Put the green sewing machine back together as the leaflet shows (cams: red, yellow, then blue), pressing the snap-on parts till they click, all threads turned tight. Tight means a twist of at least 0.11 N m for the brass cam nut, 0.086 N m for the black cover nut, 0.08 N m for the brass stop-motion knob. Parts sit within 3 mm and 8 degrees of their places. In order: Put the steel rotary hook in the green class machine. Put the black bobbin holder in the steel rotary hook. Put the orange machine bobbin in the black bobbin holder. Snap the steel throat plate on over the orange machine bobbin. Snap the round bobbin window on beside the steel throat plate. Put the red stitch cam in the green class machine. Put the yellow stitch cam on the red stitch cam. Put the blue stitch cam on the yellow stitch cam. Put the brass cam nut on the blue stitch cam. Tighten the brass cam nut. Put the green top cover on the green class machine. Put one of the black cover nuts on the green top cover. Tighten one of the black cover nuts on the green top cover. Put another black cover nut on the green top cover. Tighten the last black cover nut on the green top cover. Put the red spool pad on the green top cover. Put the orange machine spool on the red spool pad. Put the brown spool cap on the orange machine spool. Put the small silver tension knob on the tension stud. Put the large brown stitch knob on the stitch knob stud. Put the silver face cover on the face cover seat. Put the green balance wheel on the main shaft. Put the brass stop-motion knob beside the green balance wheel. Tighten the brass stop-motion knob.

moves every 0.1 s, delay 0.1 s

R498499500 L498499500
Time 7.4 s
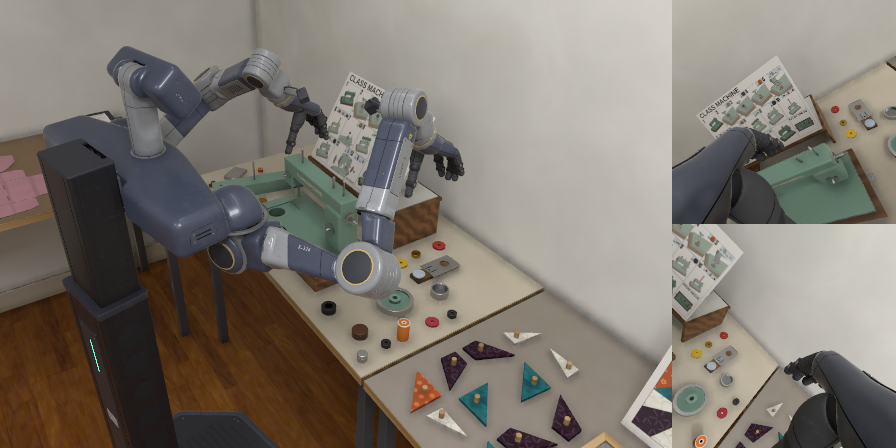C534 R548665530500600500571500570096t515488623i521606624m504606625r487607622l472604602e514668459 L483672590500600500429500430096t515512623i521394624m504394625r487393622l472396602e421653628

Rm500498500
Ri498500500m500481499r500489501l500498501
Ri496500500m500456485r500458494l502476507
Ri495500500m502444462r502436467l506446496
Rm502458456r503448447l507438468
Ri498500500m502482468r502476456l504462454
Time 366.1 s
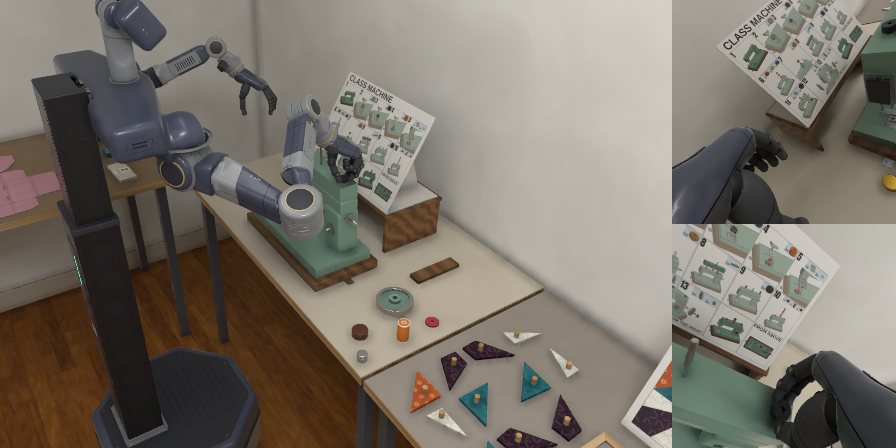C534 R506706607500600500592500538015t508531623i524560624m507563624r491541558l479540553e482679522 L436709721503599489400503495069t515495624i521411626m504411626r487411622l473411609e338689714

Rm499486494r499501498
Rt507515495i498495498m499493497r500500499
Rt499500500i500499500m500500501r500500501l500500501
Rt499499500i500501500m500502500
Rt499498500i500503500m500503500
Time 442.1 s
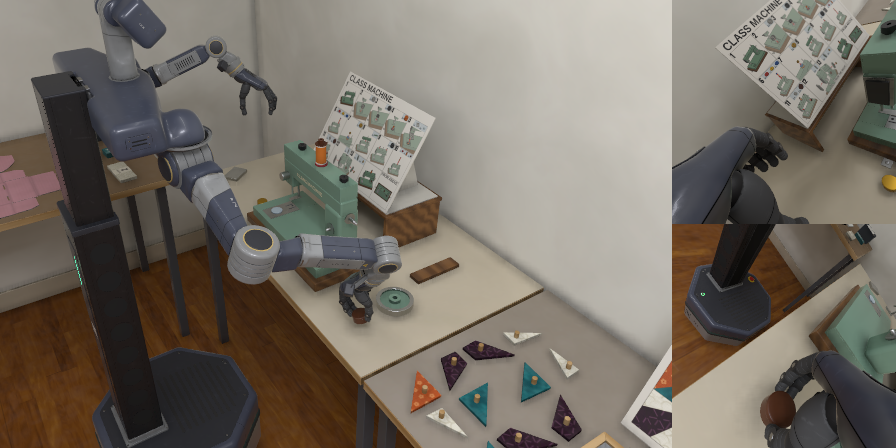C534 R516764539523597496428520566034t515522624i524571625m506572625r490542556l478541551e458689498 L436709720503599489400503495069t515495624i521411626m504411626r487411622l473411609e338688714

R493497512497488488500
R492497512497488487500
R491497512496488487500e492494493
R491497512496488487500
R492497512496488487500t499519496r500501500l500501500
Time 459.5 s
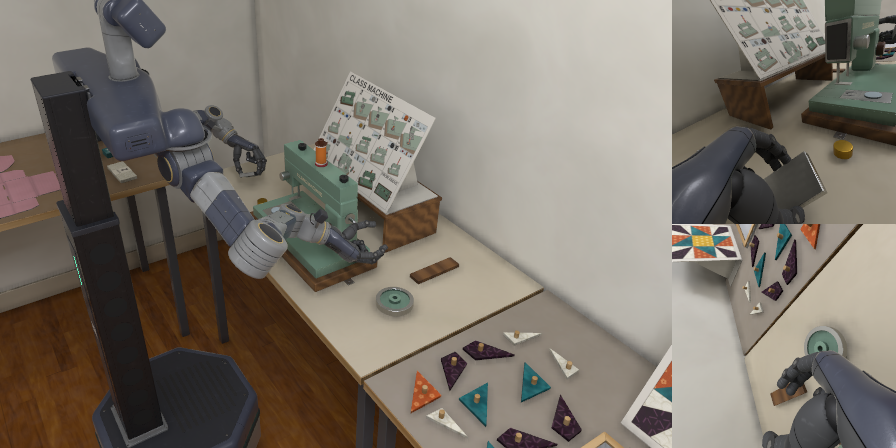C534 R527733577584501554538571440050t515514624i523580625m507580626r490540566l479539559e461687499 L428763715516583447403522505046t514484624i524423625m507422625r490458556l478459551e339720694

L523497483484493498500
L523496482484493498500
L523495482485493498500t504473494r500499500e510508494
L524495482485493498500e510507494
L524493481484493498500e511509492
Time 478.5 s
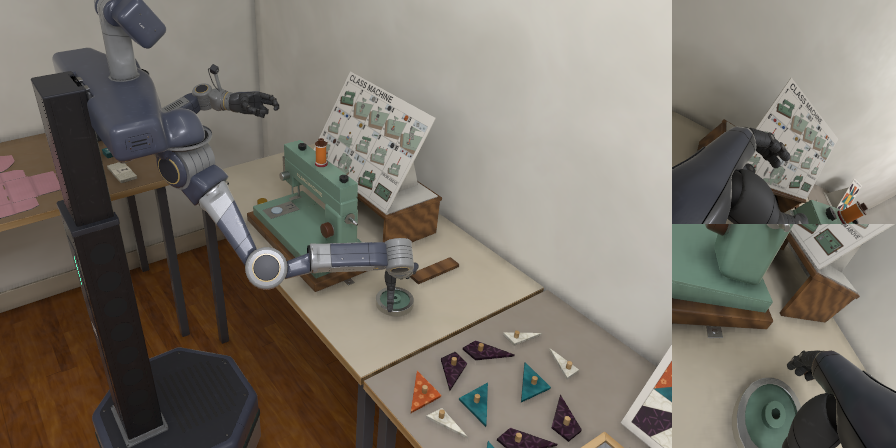C534 R539767562500600502521498598096t515481619i521612620m504613621r487614617l472611597e462716521 L444699703555500416416498445062t515492625i524415626m506415626r490460566l478461560e334724687

R499511499
R499505499
R499501500
hold
hold
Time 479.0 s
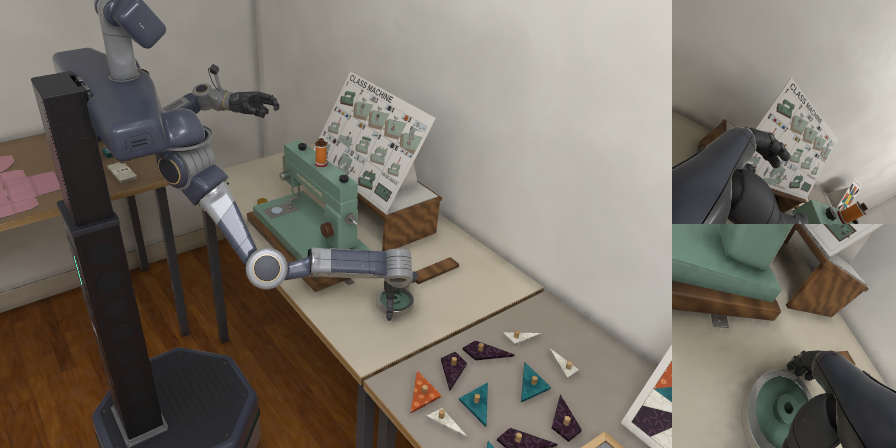C534 R539773562500600502521498598096t515481619i521612620m504613621r487614617l472611597e462717522 L444699703555500416416498445062t515492625i524415626m506415626r490460566l478461560e334724687

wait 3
R499498500
hold
R499499500
hold
hold
R500500500t500505503i500497502m500496503r500495503l500495504
R500501500t500509504i500493504m500492504r500491504l500492506
Rt500512505i500490505m500488504r500488504l500490506
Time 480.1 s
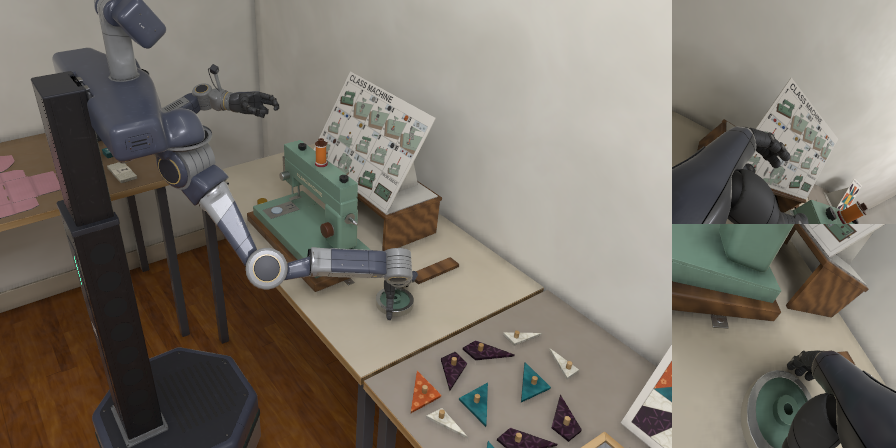C534 R539773562500600502521498598096t515481620i521612620m504613622r487613618l472610598e462717523 L444699703555500416416498445062t515492625i524415626m506415626r490460566l478461560e334724687

Rt500511503i500489504m500488502r500489502l500489506
R499499499t500509502i500490502m500489501r500488500
Rt500497499i500497501m500501500r500495500l500497502
Rt500514503i499490502m500496500r500498500
Rt500536503i499481503m500491500r500497500
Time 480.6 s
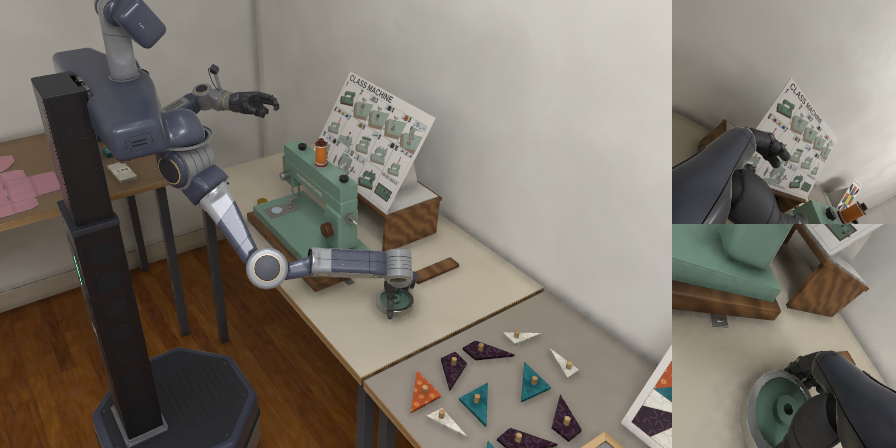C534 R539773562500600502521498598096t515490623i521601625m504601625r487596621l472597606e462717523 L444699703555500416416498445062t515492625i524415626m506415626r490460566l478461560e334724687

Rt502553499i499473502m500486500r500493501
Rt501550499i499474503
Rt501553498i499469500m500481499r501492501l501496502
Rr501493500
Rt501552498
hold
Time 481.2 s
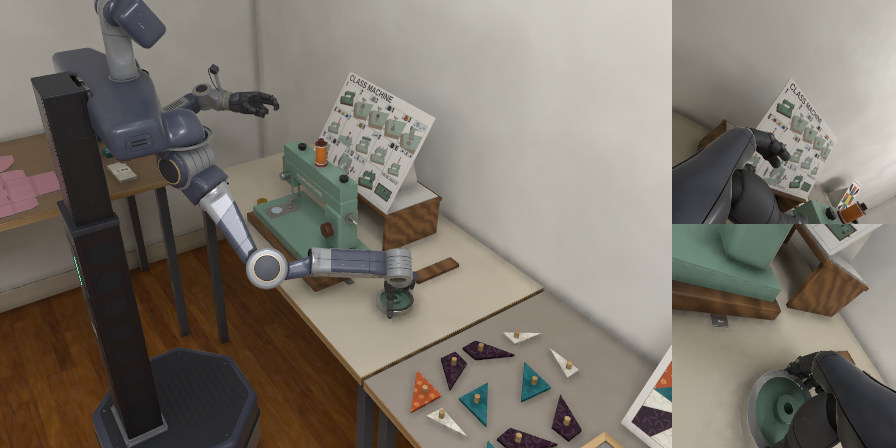C534 R539773562500600502521498598092t516493624i521600625m503600625r487596622l473594607e462717523 L444699703555500416416498445062t515492625i524415626m506415626r490460566l478461560e334724687

hold
R499496500t500553499i499470501m501482500r501492501
R499492500e502495496
R500486500502501502500e504493495
R499481499503503504500
R497479501505505508500
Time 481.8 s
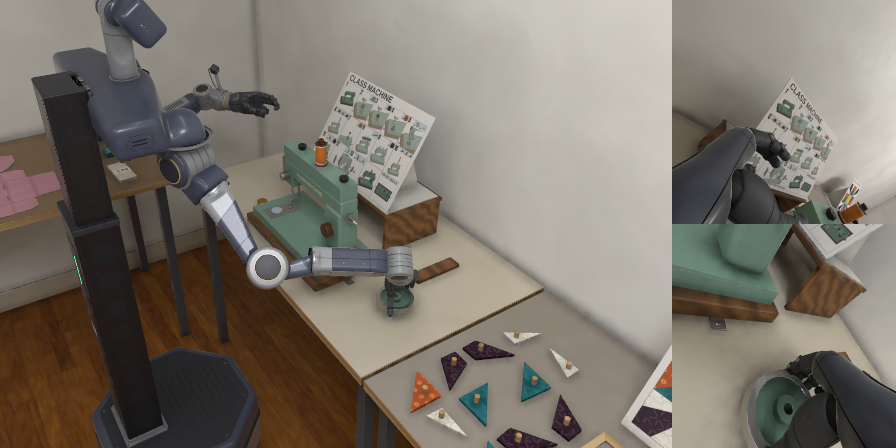C534 R539770562498600503523497597092t516492624i522599625m504600625r487596622l473593608e463716521 L444699703555500416416498446062t515492625i524415626m506415626r490460566l478461560e334724687

R496480501507506510500
R493485503509507512500
R491488504509508513500
R489490505509509514500
R487492505510509514500
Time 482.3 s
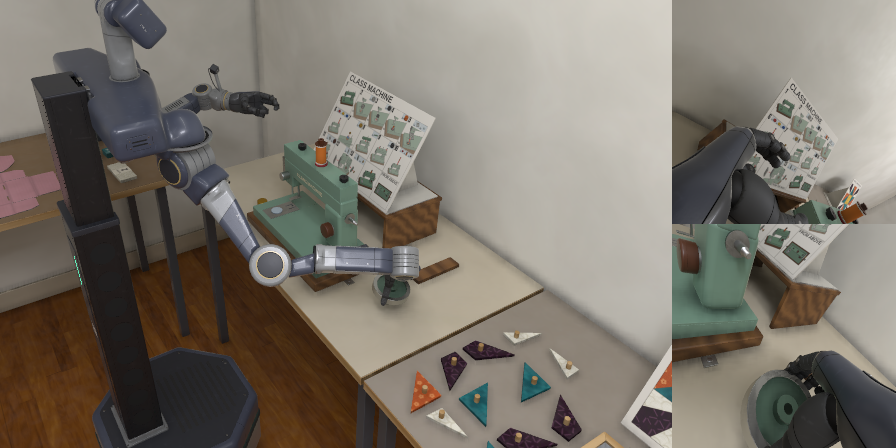C534 R536762564481597517535490593092t516492624i522599625m504600625r487596622l473593608e464714521 L444699703555500416416498445062t515492625i524415626m506415626r490460566l478461560e334724687

R486495505510508513500
R485496506510508513500
R484497505510508513500
R483498504510508513500t500553499i498470501r502493500
R481497504510508514500
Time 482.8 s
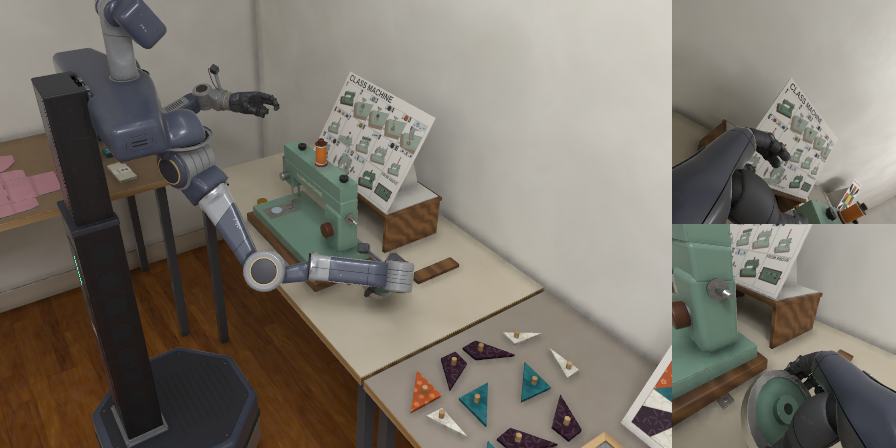C534 R527760568460582542554485582092t515492624i522599625m504600625r487596622l473593608e459720522 L444699703555500416416498445062t515492625i524415626m506415626r490460566l478461560e334724687

R481497503510507513500e485510499
R480497502511507513500e483510499
R480495501511507513500
R481492501511507513500
R484488502511507514500
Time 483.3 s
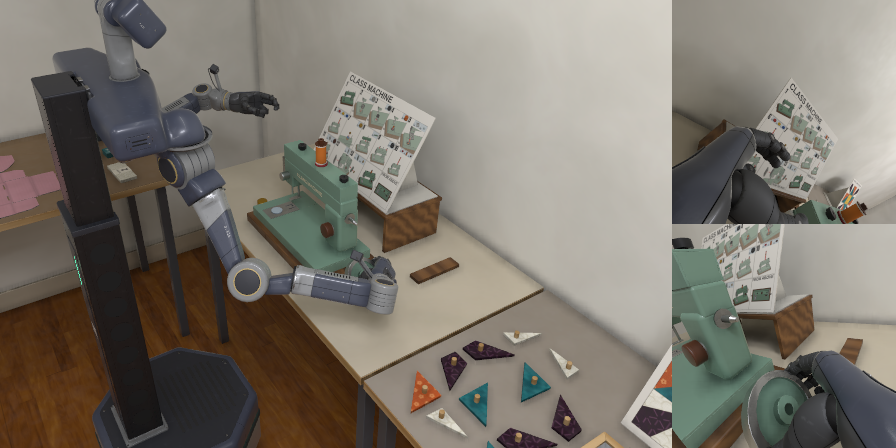C534 R517758570450562561568485572092t513492624i521599625m504600625r487596621l473593608e451725522 L444699703555500416416498445062t515492625i524415626m506415626r490460566l478461560e334724687

R489484505511507514500t503552499m501481500r501492501
R494481507511506513500
R499479510511505513500
R503479514512505514500
R507478518512505514500
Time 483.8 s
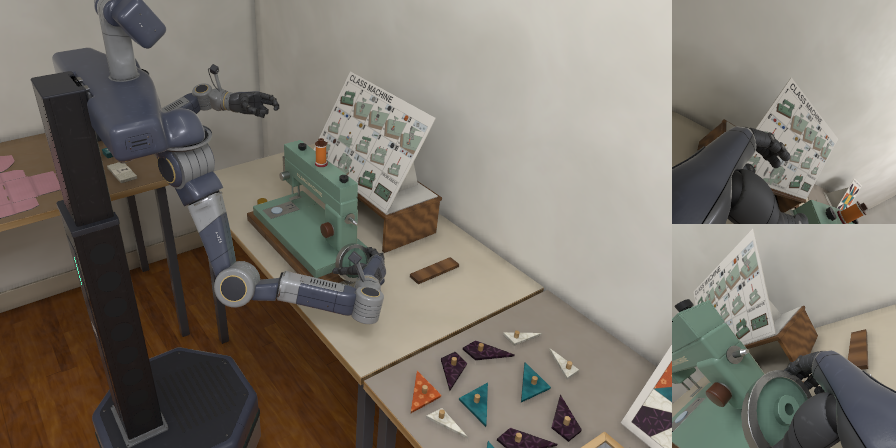C534 R513748574446533577580490560092t513492624i521599625m503600625r487596622l473593608e444730525 L444699703555500416416498445062t515492625i524415626m506415626r490460566l478461560e334724687

R508478520511504513500
R508479521510503511500t504552499
R508481519508502509500e505500504
R505485514505501506500
R503489509503500504500
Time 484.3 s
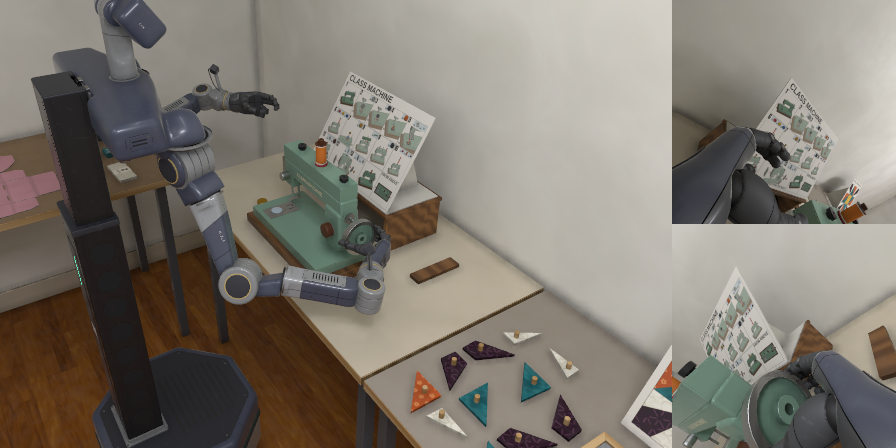C534 R518736586447503585585499553092t514492624i521599625m503600625r487596622l473593608e446732530 L444699703555500416416498445062t515492625i524415626m506415626r490460566l478461560e334724687

R501494504
hold
hold
R498498501500501499500t505552499
R497497502499502499500
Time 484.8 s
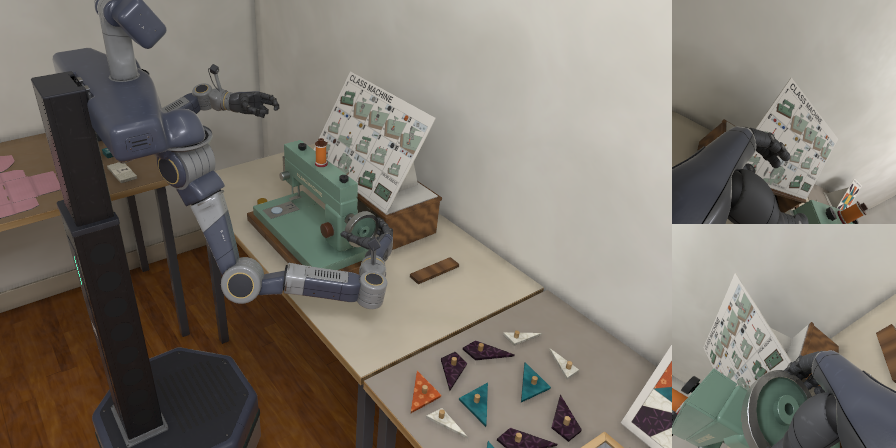C534 R518734588447500585585500553092t514492624i521599625m503600625r487596622l473593608e446732530 L444699703555500416416498445062t515492625i524415626m506415626r490460566l478461560e334724687

R495496504498502499500
R494496505
R495497506499501499500
R495498506
R495499506
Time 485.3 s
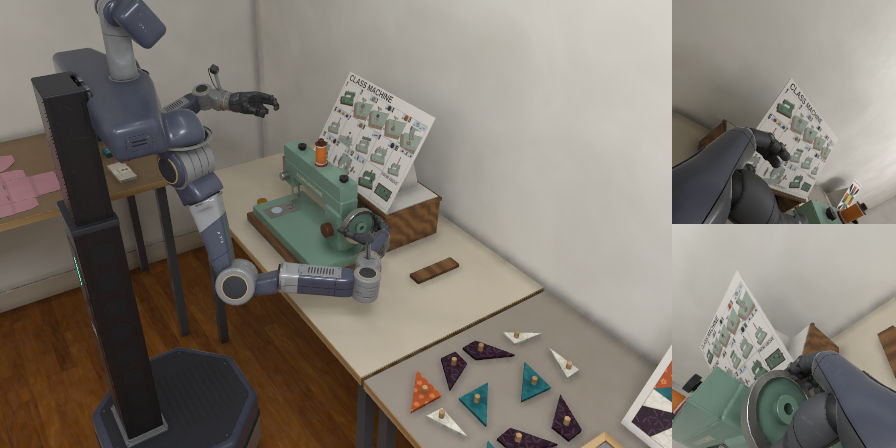C534 R517733590449503586586500551092t516492624i521599625m503600625r487596622l473593608e443734531 L444699703555500416416498445062t515492625i524415626m506415626r490460566l478461560e334724687

R495499505t502552499i498470501
R495498505
R496498504
R496498504
R497498503
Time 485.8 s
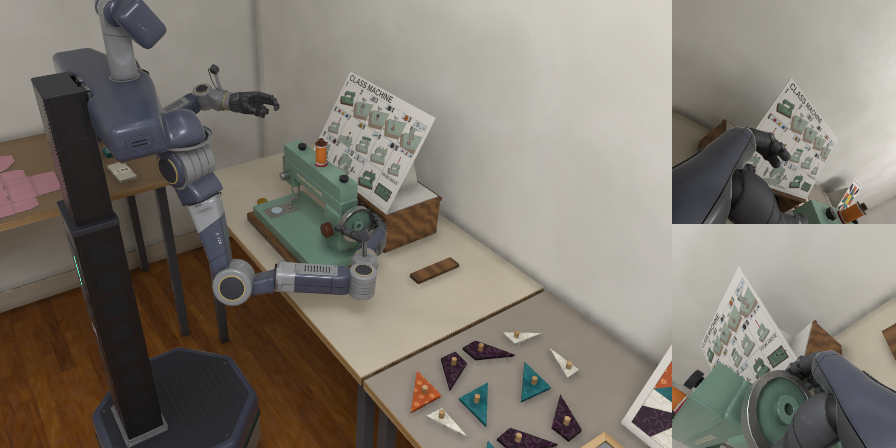C534 R515733593449503586586500551092t515492624i520599625m503600625r487596622l473593608e441735532 L444699703555500416416498445062t515492625i524415626m506415626r490460566l478461560e334724687

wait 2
Rt502551499m502481500
hold
R499498500
R498498501
R497498502
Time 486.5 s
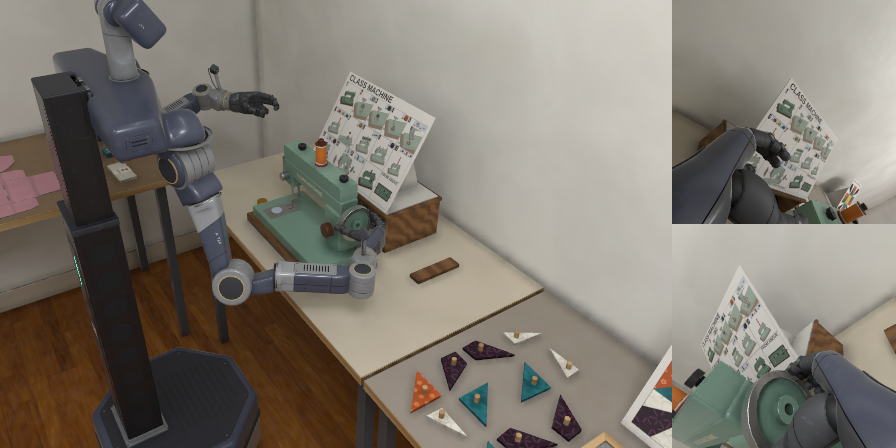C534 R514733594449503586586500551092t514492624i520599625m503600625r486596622l473593608e440735533 L444699703555500416416498445062t515492625i524415626m506415626r490460566l478461560e334724687

R496498504
R495498506
R495498506
R496498505
R497498503
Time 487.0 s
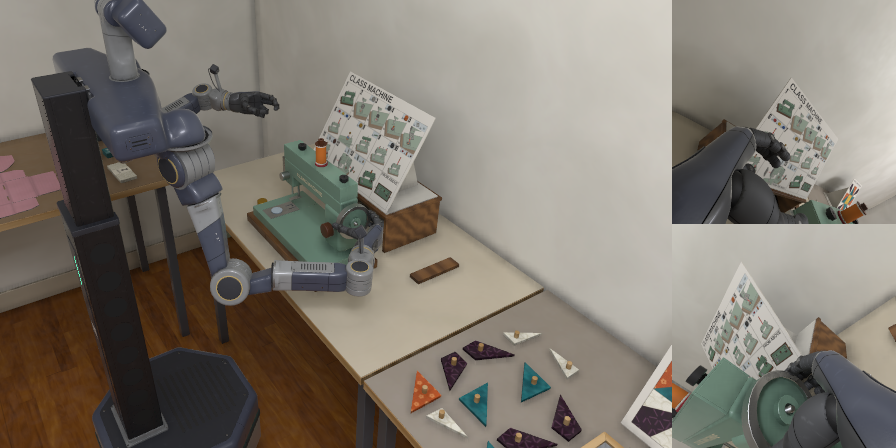C534 R513733596450503586586500550092t514492624i520599625m503600625r486596622l473593608e439736534 L444699703555500416416498445062t515492625i524415626m506415626r490460566l478461560e334724687

R497498502
hold
hold
R498499501t501526504i499485502m501490501r501497500
Rt500499500i500499500m500499500r500499500
Rt500499499i500501500m500501500r500501500l500501499
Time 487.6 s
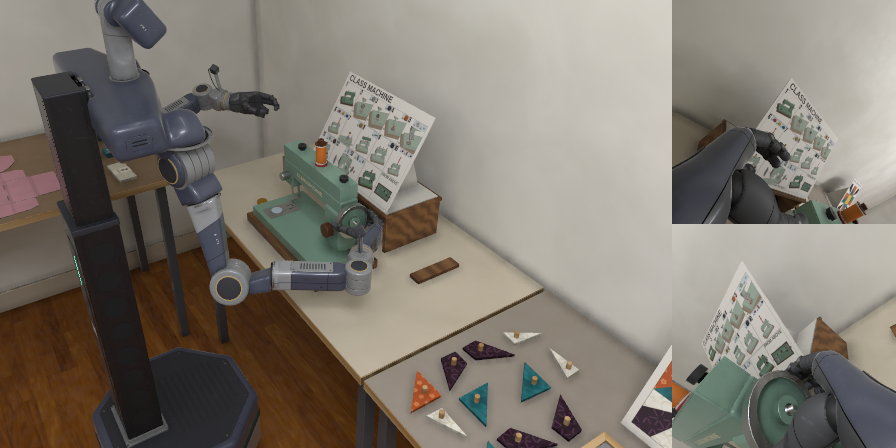C534 R512733597450503586586500550094t513491624i520600625m503600625r486596622l473593608e438736534 L444699703555500416416498445062t515492625i524415626m506415626r490460566l478461560e334724687

Rt501498499i500503500m500503500r500503500l500503499
Rt501498498m500504500r500504500l500504498
Rt501492496i500509497m500511497r501512498l500509496
Rt501492496i500510496m501509497r501514497l500511494
Rt501496498m501506497l499512493
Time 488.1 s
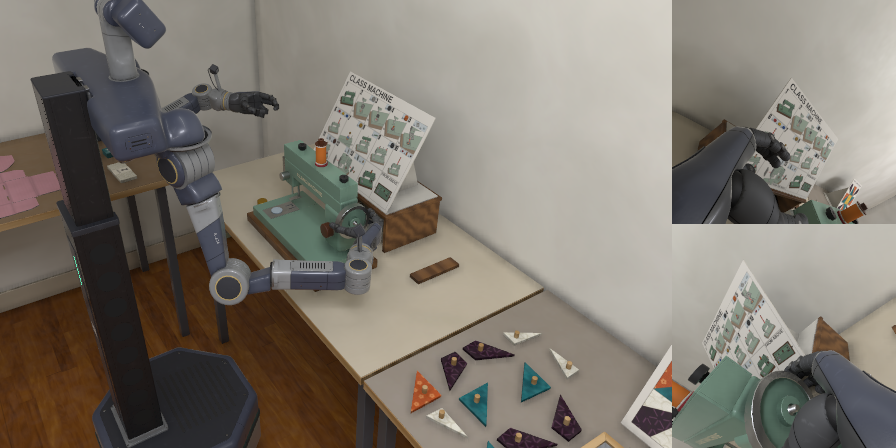C534 R512733597449503586586500551096t514484620i520607623m503609624r486605621l473599605e438736534 L443699703555500416416498445062t515492625i524415626m506415626r490460566l478461560e334724687

Rt501500500i501503498l500506496
Rt501501501l499504497
hold
Rt500499500l499503498
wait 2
R501499496l500503498
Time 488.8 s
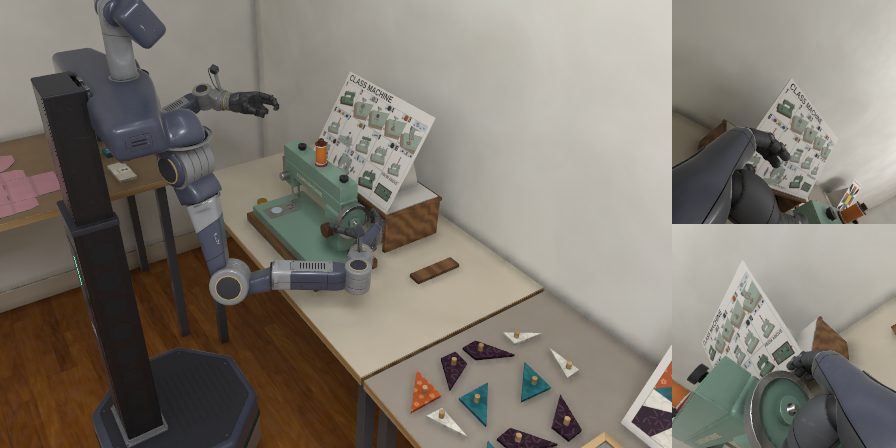C534 R512733597449503586586500551096t515482620i521612620m504612622r487613619l473606601e438736534 L444699703555500416416498445062t515492625i524415626m506415626r490460566l478461560e334724687

R504499492
R507498486499499499500l499504497
R507495481l499502499
R503488476497498498500e508491485
R496481474494497496500l500502499
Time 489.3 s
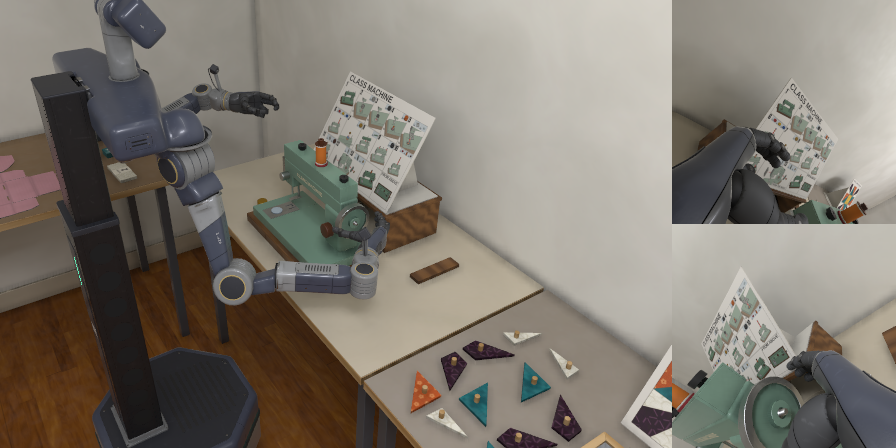C534 R515732590448505586586500552096t515482620i521612620m504612622r487613619l472609599e442734532 L444699703555500416416498445062t515492625i524415626m506415626r490460566l478461560e334724687

R485474476492495493500
R474470481491494492500
R465471489490493492500
R459474498490493493500
R456478507490493493500
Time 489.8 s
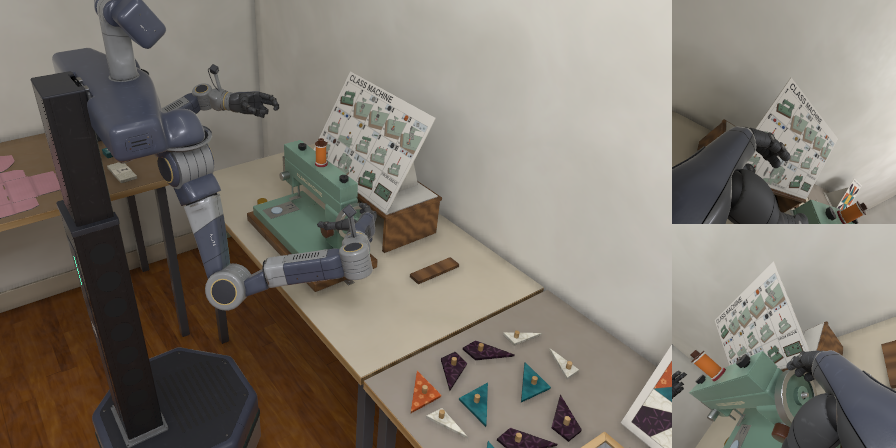C534 R500717580442528576579499561096t515482620i521612620m504612622r487613619l472609599e438733525 L444699703555500416416498445062t515492625i524415626m506415626r490460566l478461560e334724687

R455482513490493492500e486504500
R456486520491493492500e488504502
R457490526491493493500e491505506
R460494531491493493500e494506508
R462497534492493493500e498504509
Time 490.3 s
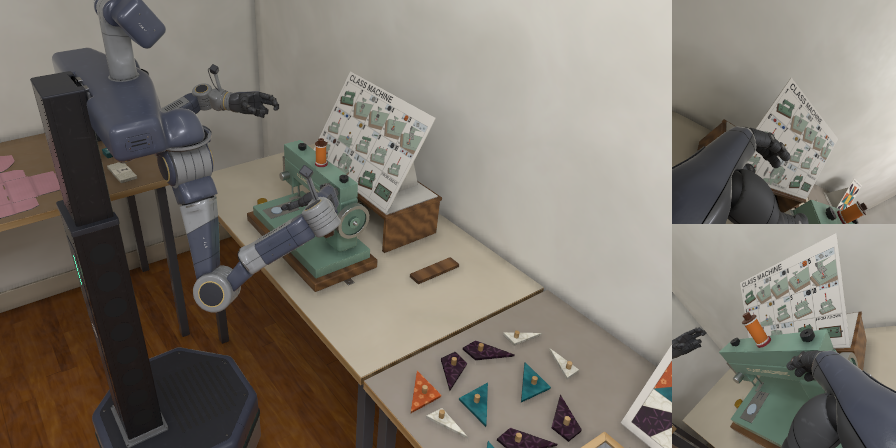C534 R478711590439548563572500570096t515482620i521612620m504612622r487613619l472609599e432735526 L444699703555500416416498445062t515492625i524415626m506415626r490460566l478461560e334724687

R464500537492493493500e501503508
R466501539492494493500e506501507
R467502540492494493500e512499506
R469504541493494493500e519497505
R470505541493494492500
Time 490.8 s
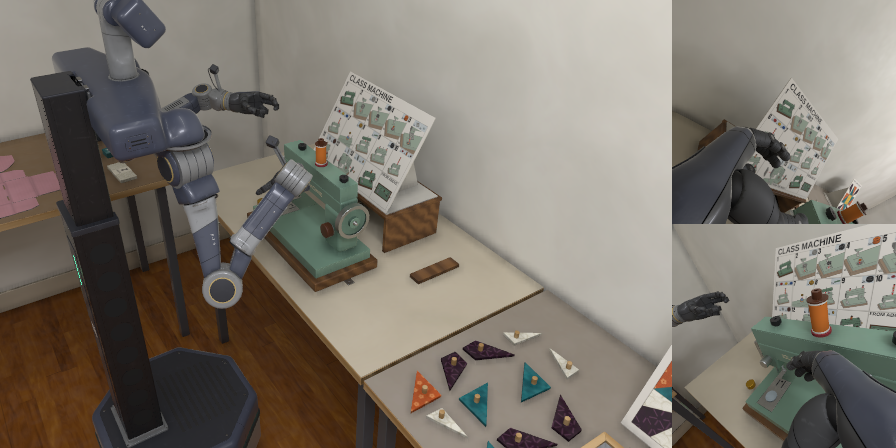C534 R459713611440566546563503578096t515482620i521612620m504612622r487613619l472609599e434736530 L443699703555500416416498445062t515492625i524415626m506415626r490460566l478461560e334724687

R471506542493494493500
R473508543493494493500
R474509543493495493500
R474510543494495493500
R475512544494495493500e537481538
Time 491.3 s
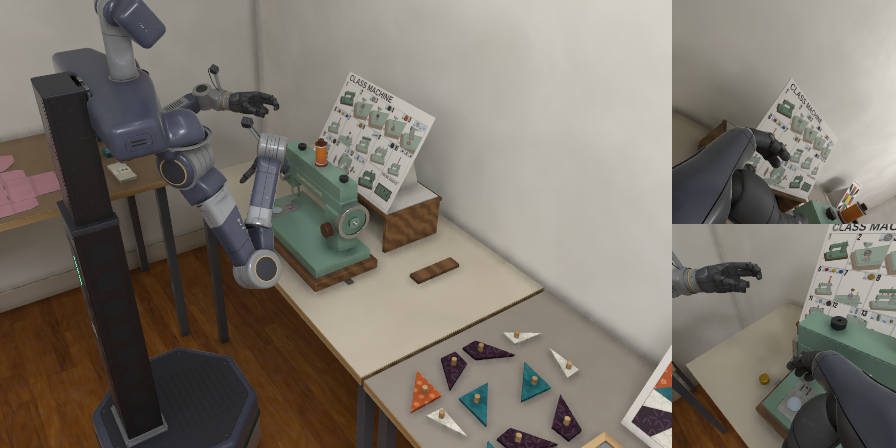C534 R444717635445579528554507584096t515482620i521612620m504612622r487613619l472609599e454730538 L444699703555500416416498445062t515492625i524415626m506415626r490460566l478461560e334724687

R477515544494495493500e532481543
R479518543494495493500e522484545
R482523540494495493500e512488542
R485528536495495494500e505491536
R489530528496496494500e501495526
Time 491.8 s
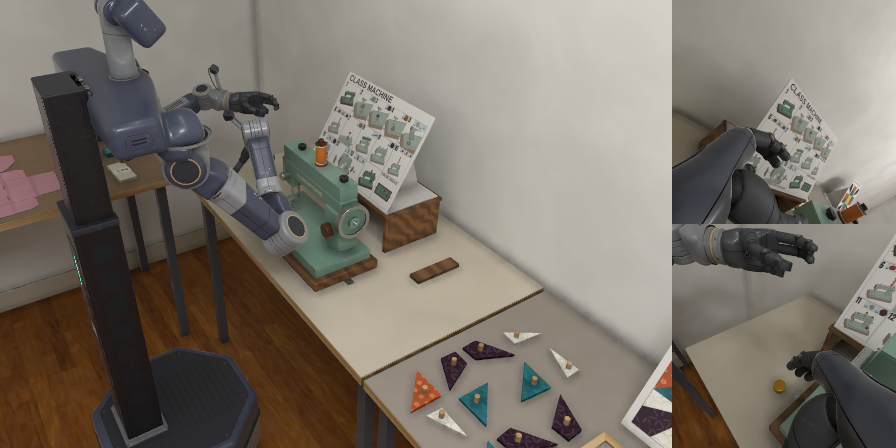C534 R433728658454588513545511589096t515482620i521612620m504612622r487613619l472609599e469721562 L443699703555500416416498445062t515492625i524415626m506415626r490460566l478461560e334724687

R494529520496497495500e499498518
R499522512498498496500
R501515505499499498500
R501507501
R500502499
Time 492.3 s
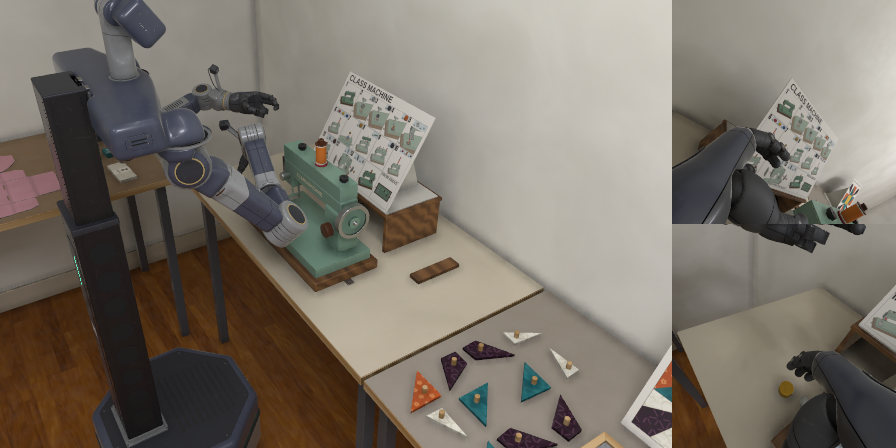C534 R431741666460591505541513590096t515482620i521612620m504612622r487613619l472609599e468720571 L443699703555500416416498445062t515492625i524415626m506415626r490460566l478461560e334724687

hold
hold
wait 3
R501500498
hold
hold
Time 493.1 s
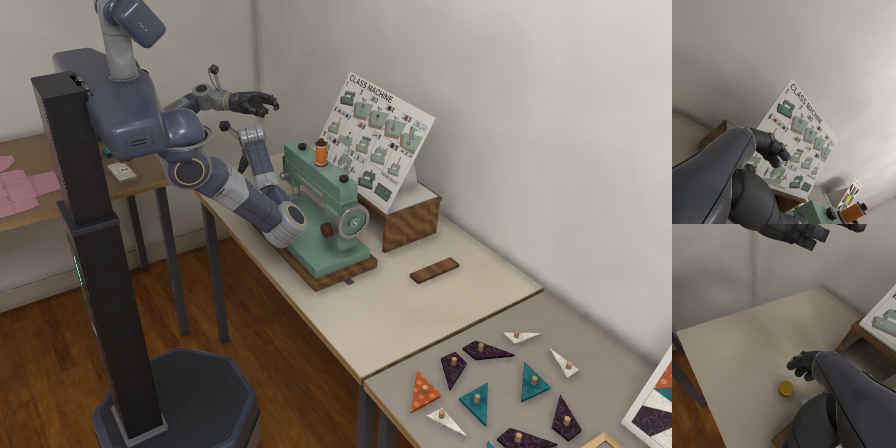C534 R431741666460591506541513590096t515482620i521612620m504612622r487613619l472609599e468720570 L443699703555500416416498445062t515492625i524415626m506415626r490460566l478461560e334724687

R499499499
hold
Ri500500501
Rt500501501i500498502m501499501r500491501l499501499
Rt500503502i501496503m501497502r500461499l501479508
Rt500505503i502494503m502495503r502433474l504446501
Rt500505502i502495502r503441454l507433473
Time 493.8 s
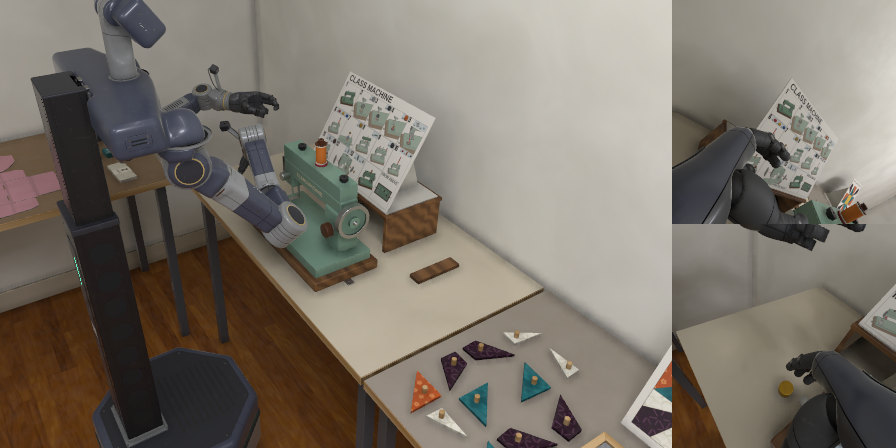C534 R431741666460591506541513590096t515482621i522611622m505611623r487599620l472605602e468720570 L443699703555500416416498445062t515492625i524415626m506415626r490460566l478461560e334724687

Rm501497501r502468451l505454455
Rt500502501r501493471l503483461
Rl501498485
Rl501500498
Rr500500499l501500498
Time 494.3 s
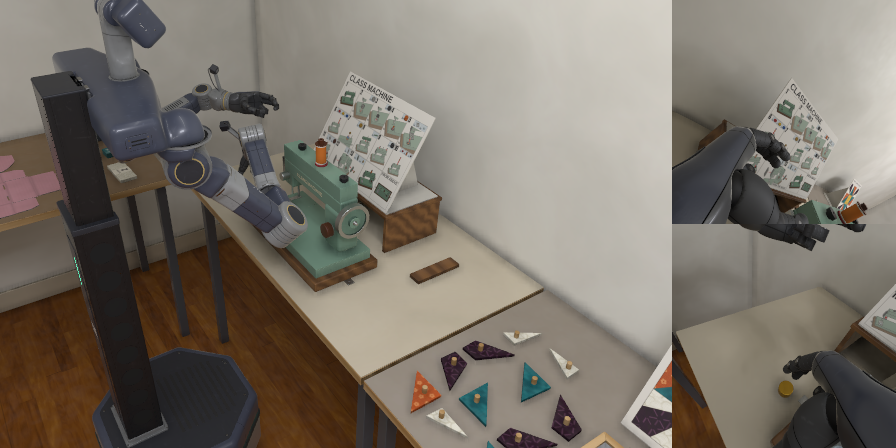C534 R431741666460591506541513590096t515487623i523606624m506607625r490540568l479539562e468720570 L443699703555500416416498445062t515492625i524415626m506415626r490460566l478461560e334724687

R501501500500500498500t500509501i500488501m500490500l500501497
R502504503499500496500t500513501i500484501m500487500
R504509509499500494500t500514501i500486500m500487500
R507515515499500490500t500510501i500488500m500487501
R509521520498500486500i500489500m500487500
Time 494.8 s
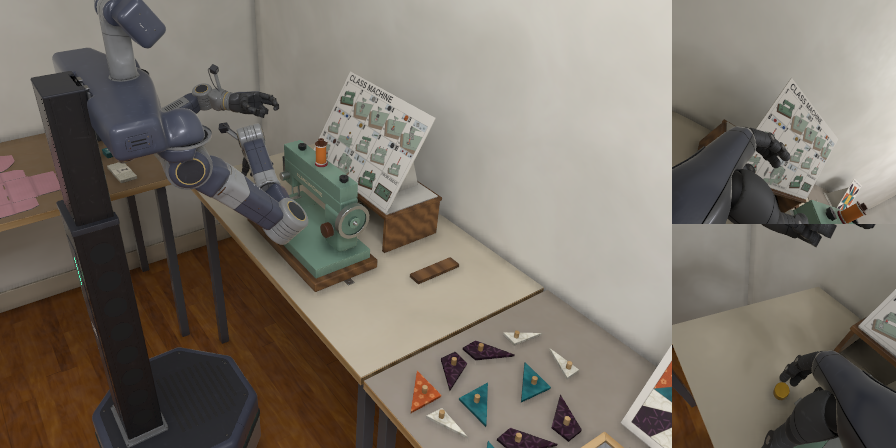C534 R433744669466594504542511590076t515500624i523590625m506593625r490540567l479539560e468719573 L443699703555500416416498445062t515492625i524415626m506415626r490460566l478461560e334724687

R510526524498501484500i500494500m500488500
R510526525498501484500t500501498i500495500m500495500e496490527
R508524522498500485500t500507499m500497500e495491525
R507518516499500488500t500510499e494494519
R504512510500501492500t500503500i500497500m500496500r500500499l500500499
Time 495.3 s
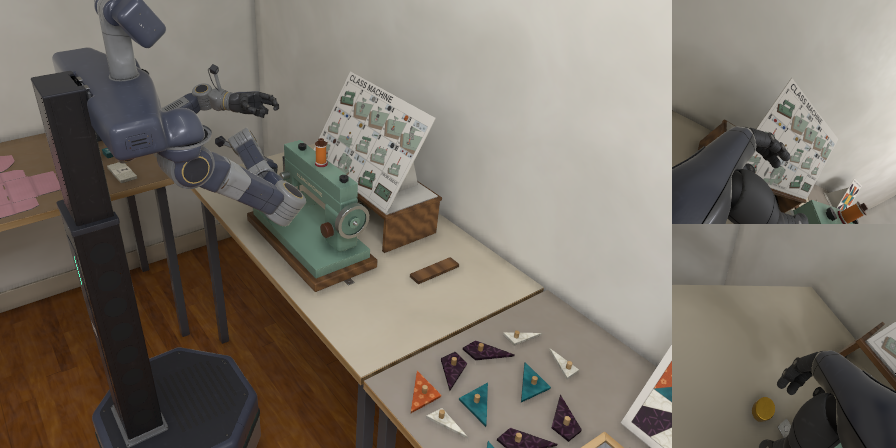C534 R439758682494600499544503590057t515508625i523579625m506581625r490540567l479539560e466714587 L443699704555500416416498445062t515492625i524415626m506415626r490460566l478461560e334724687

R503506505501501495500t501517498i499490499m500490498r500500497l500500498
Rt500505500i500498500m500498500r501500500l500500499
Rt500501500i501503500m501503500r500500501l501500500
hold
hold
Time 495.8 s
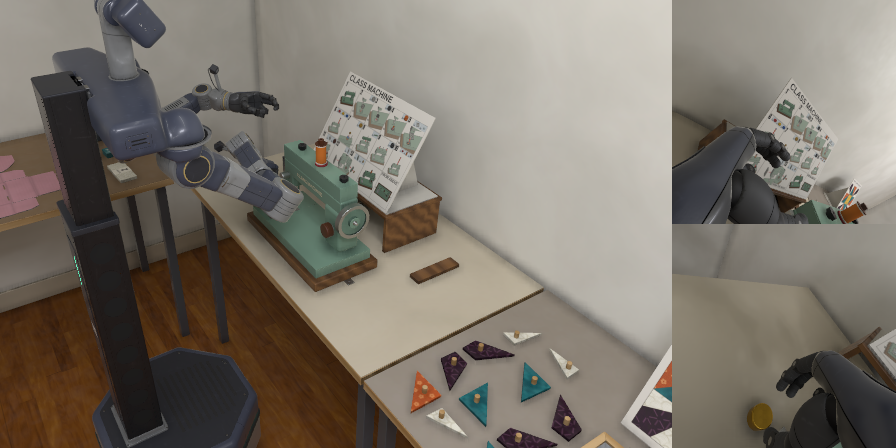C534 R440761684500600500545500589045t515517624i524577625m506577625r490540566l479539559e465714590 L443699703555500416416498445062t515492625i524415626m506415626r490460566l478461560e334724687

R499504498
R499509498
R499516498
R499520498
R498519499500500500500
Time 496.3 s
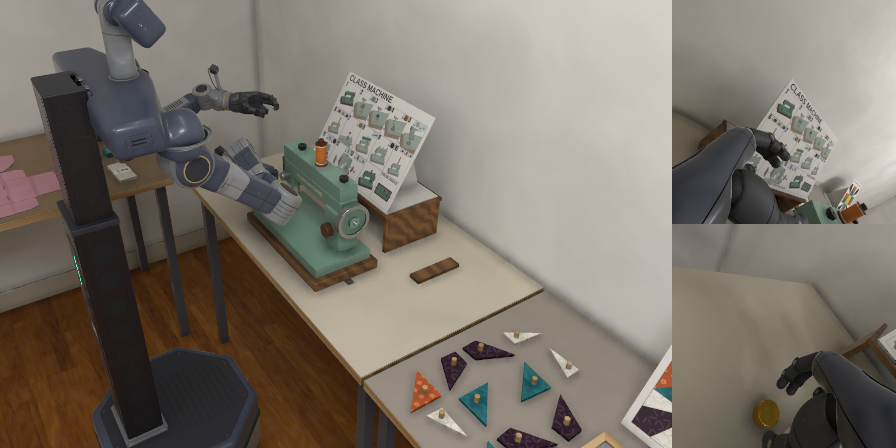C534 R440767684500600500545500589049t515515624i524579625m507579625r490540566l479539559e463716589 L443699703555500416416498445062t515492625i524415626m506415626r490460566l478461560e334724687

R499516499
R499510499
R500505498
hold
hold
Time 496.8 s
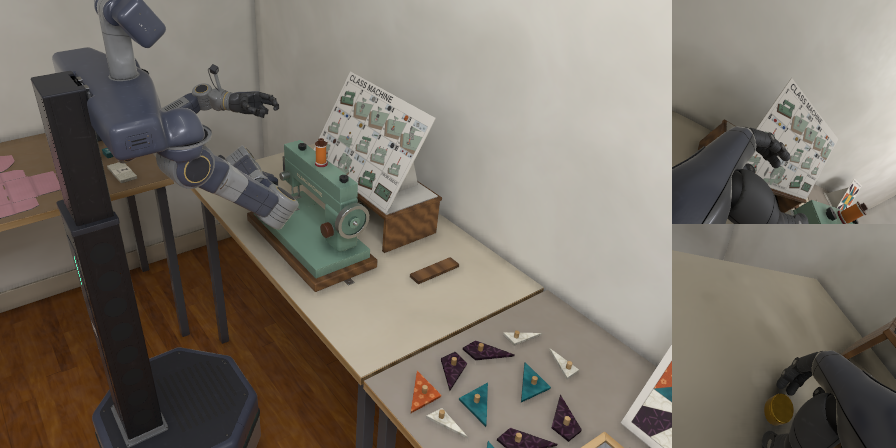C534 R440773684500600500545500589049t515515624i524579625m507579625r490540566l479539559e462718588 L443699703555500416416498445062t515492625i524415626m506415626r490460566l478461560e334724687

hold
R500499500t500505500i500496500m500496500e503496503
Rt500510500i500491500m500491500e503496503
R500498500t500512500i500488500m500489500
Rt500511500i500489500m500489500
R500499499
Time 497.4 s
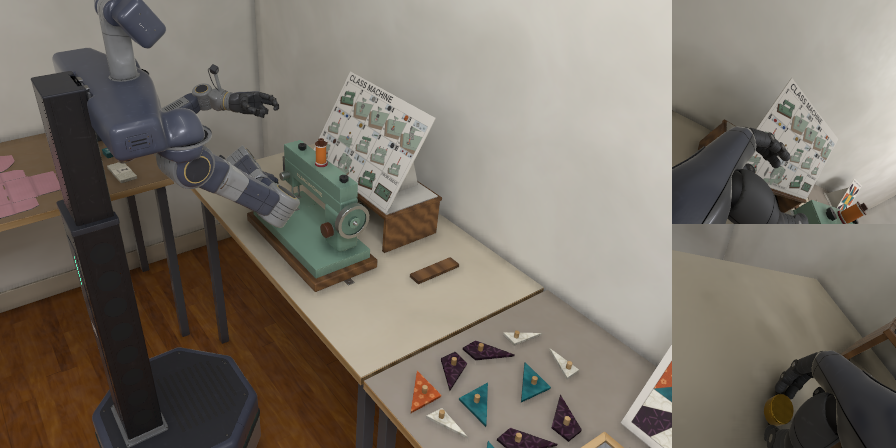C534 R440772684500600500545500589033t515523624i524571625m507571625r490540566l479539559e462717589 L443699703555500416416498445062t515492625i524415626m506415626r490460566l478461560e334724687

Rt500505498i499499499m499498499r500500499
Rt501513496i498497498m499496497r500500497l500500497
Rt502519494i498494498m499493497
Rt501517495m500492497r500500497
Rt501517495i499491498m500490497r500500497l501501498
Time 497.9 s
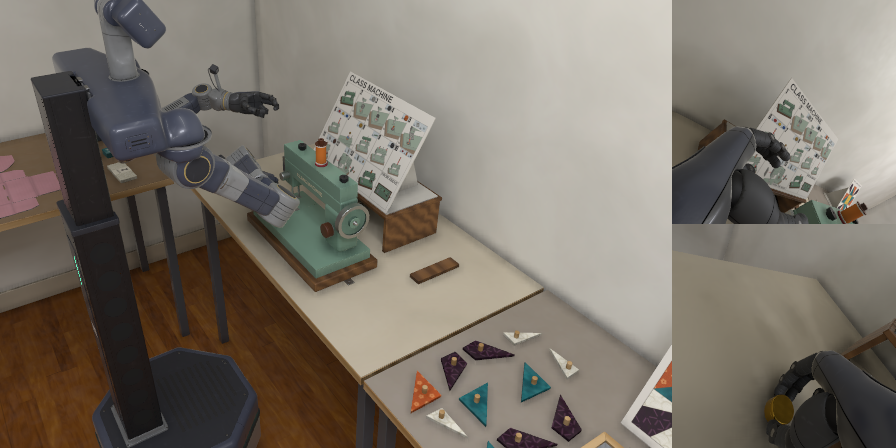C534 R440773684500600500545500589027t515527624i523568625m506569625r490540564l479539557e462717589 L443699703555500416416498445062t515492625i524415626m506415626r490460566l478461560e334724687

Rm500489497l501501498
Rr500500497l501501498
R500498499r500500497l500500498
R500495499
R500490498t500517495r500501497l500500498
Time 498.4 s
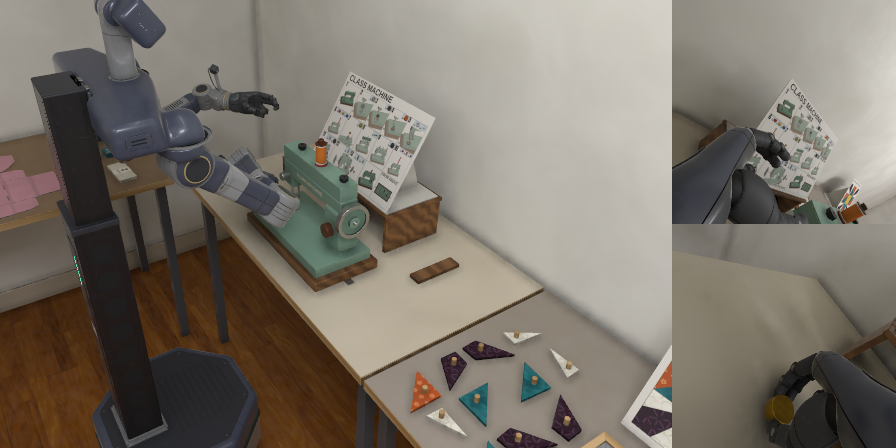C534 R440772684500600500545500589026t516527624i523567625m506569625r490540560l479541554e462717589 L443699703555500416416498445062t515492625i524415626m506415626r490460566l478461560e334724687

R498481498501500500500
R496472497503499501500
R495463492505499502500r500501499l500501499
R495457487506499502500e511495489
R496455480506499502500e513495485
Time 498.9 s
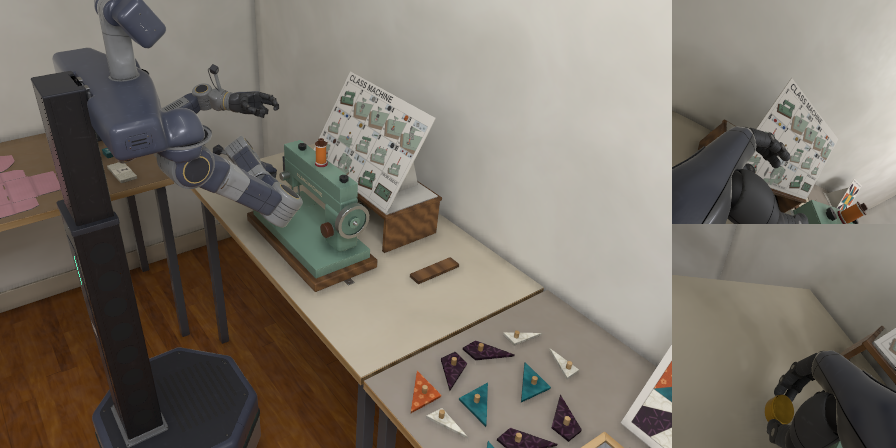C534 R438758682498600505545496589026t515527624i523567625m506569625r490541557l478541552e466715585 L443699703555500416416498445062t515492625i524415626m506415626r490460566l478461560e334724687

R498457473506499502500r500501499e512498479
R501460466506500503500e511502471
R504464462507500504500e509505465
R508468458507500505500e507507457
R512472455507500506500e503508450
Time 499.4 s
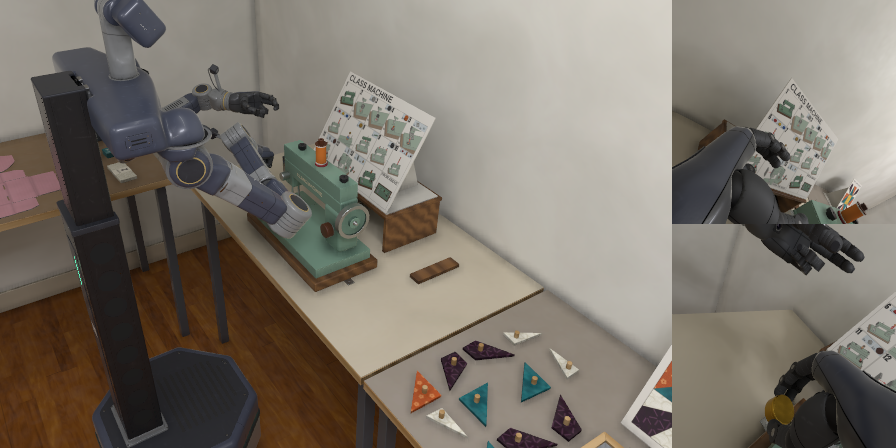C534 R439736666492598519544486589026t515527624i523567625m506569625r490542556l478541551e472717568 L443699703555500416416498445062t515492625i524415626m506415626r490460566l478461560e334724687

R515476454507500506500e496509443
R517480453507500507500e489509437
R520483453507500508500e481506433
R522485453507500508500e473503431
R524487454507501509500e467500433
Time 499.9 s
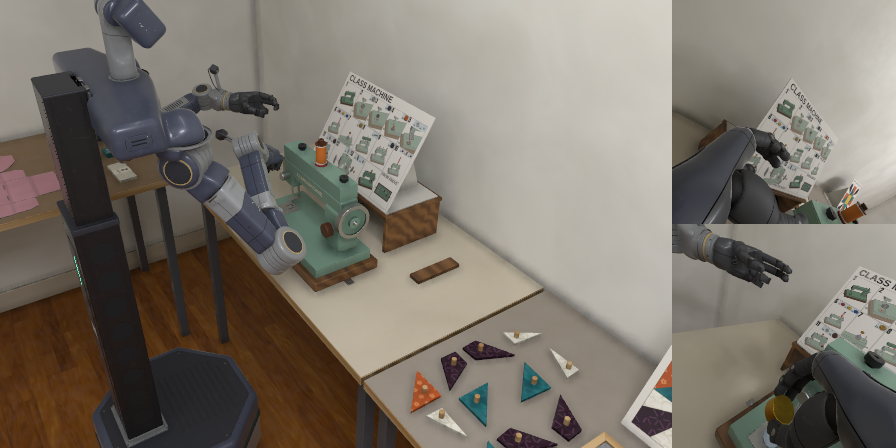C534 R447725644482593531547480586026t515527624i523567625m506569625r490542556l478541551e467721540 L443699703555500416416498445062t515492625i524415626m506415626r490460566l478461560e334724687

R525490455508501510500e461496439
R527492456508501510500e457493446
R529493456508502511500
R532495456508502512500
R534497456509502513500
